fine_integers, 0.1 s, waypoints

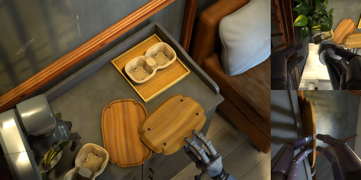R 511 -76 820, 86 7 50, -50 -9 86, 6, tips 22 -15 177, 22 10 176, -22 9 176, -22 -16 176. L 636 396 1194, 0 0 -100, 0 -100 0, 85, tips 22 55 176, 22 -49 176, -22 -49 176, -22 49 176. Camera 136 494 2431, 37 -29 -88, -62 -78 0
51088,-7591,82016,8114,8440,15252,580,2192,-1464,17666,2211,1037,17626,-2211,895,17631,-2211,-1641,17635,63550,39588,119442,31409,-3,-15,8489,2211,5541,17629,2211,-4867,17599,-2211,-4868,17598,-2211,4870,17597

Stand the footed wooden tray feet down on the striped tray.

51540,-7551,84424,7739,9340,14642,0,2192,-690,17358,2211,244,17228,-2211,85,17235,-2211,-679,17251,63534,39558,119463,31411,-3,-8,8624,2211,5280,17630,2211,-5250,17616,-2211,-5250,17616,-2211,5253,17614
